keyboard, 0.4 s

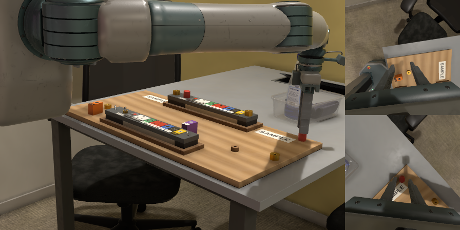R 381 436 1281, -1 100 -1, -16 -1 -99, 40. L -292 332 1604, 0 100 0, 72 0 70, 56. Camera 497, 1 30 95, 100 -2 0

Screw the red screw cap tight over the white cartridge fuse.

-
